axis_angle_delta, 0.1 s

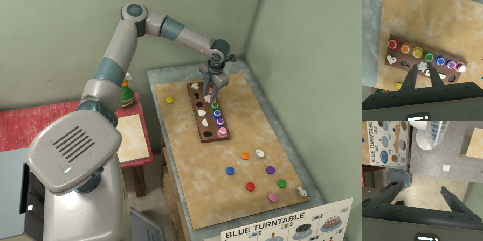R 344 -494 1341, 0 0 -100, 0 -100 0, 128. L 545 443 961, 0 0 -100, 40 -91 0, 35. Base. Camera 167 -302 1888, 19 56 -81, 97 -24 6

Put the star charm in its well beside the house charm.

right position: 0.0 0.0 0.0; rotation: -0.07 -0.99 -0.12 0.1
left position: -2.3 1.0 -0.1; rotation: 0.01 0.01 1.00 22.9; gripper: 3.0
base: 0.0 0.0 0.0
